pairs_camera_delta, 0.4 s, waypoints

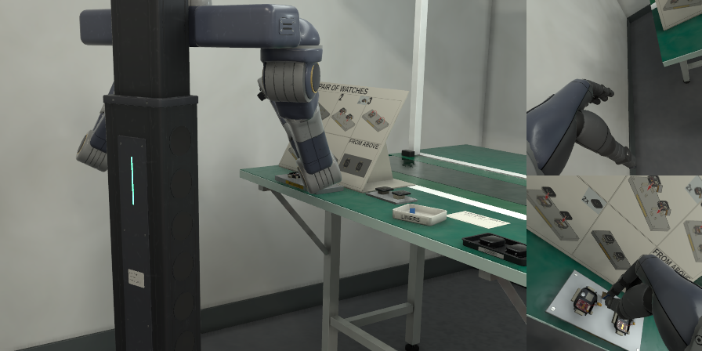R 116 -55 1872, -1 98 21, 86 -10 50, 0, tips 15 40 124, 17 51 125, 6 45 65, -10 42 58, -22 41 53. L -280 -149 2011, 0 98 20, -58 16 -79, 96, tips 15 12 123, 21 -106 124, 4 -106 125, -13 -107 122, -28 -104 102. Base. Camera 411, 0 -98 -21

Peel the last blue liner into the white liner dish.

R: position x=+53 y=+15 z=-83 rotation rx=-0.1 ry=-4.5 rz=-1.2 thumb thumb_x=+1 thumb_y=+8 thumb_z=-2 index index_x=+1 index_y=-7 index_z=-3 middle middle_x=+0 middle_y=+0 middle_z=+1 ring ring_x=+0 ring_y=+0 ring_z=+0 little little_x=+0 little_y=+0 little_z=+0 | L: position x=+0 y=+0 z=-1 rotation rx=+0.1 ry=+0.0 rz=+0.0 | base forward=+0 left=+0 turn_left=+0.0
